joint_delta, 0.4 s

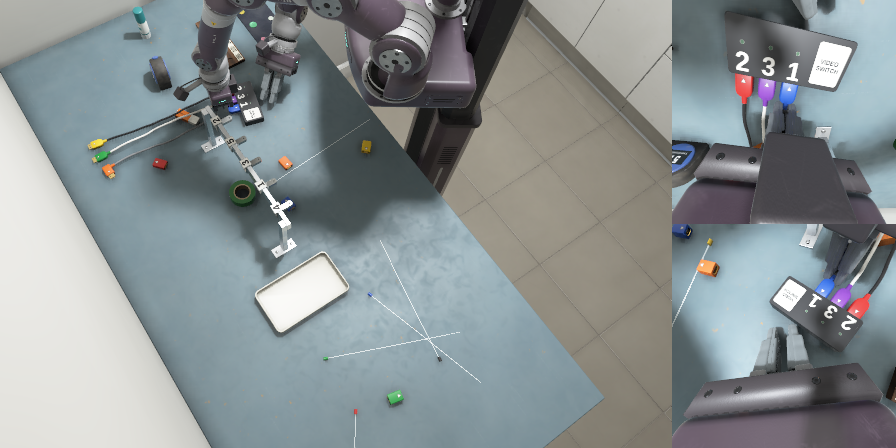R joints -22 34 83 68 139 44 -5, 331 27 25, 26 59 -76, 91 -41 0, 14. L joints -17 57 33 73 0 17 -143, 448 69 18, 0 0 -100, -34 94 0, 6. Torso joints 865. Base. Camera 239 924 1292, -5 -39 -92, -100 2 5

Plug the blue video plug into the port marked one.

R511506494499476497500500 L501500500500501500513494 B500500500
